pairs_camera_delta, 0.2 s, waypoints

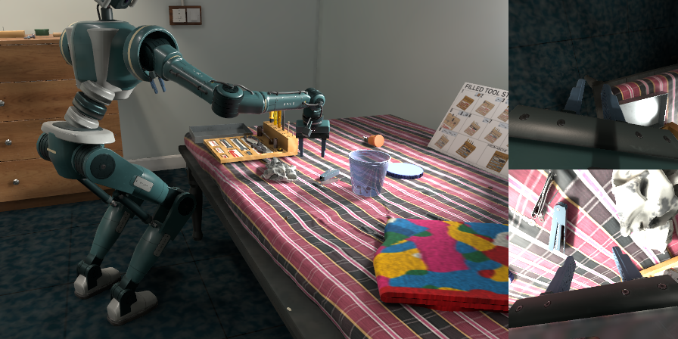R 202 -58 1607, 6 82 57, -99 -2 12, 62. L -447 -377 2178, 23 79 57, 97 -18 -14, 28. Base. Camera 575, 0 -94 -34

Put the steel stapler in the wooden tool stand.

R: position x=+44 y=+14 z=-38 rotation rx=+2.1 ry=+25.0 rz=+9.9 grip=+3 | L: position x=+0 y=+0 z=+0 rotation rx=-0.4 ry=+0.0 rz=+0.1 | base forward=+0 left=+0 turn_left=+0.0
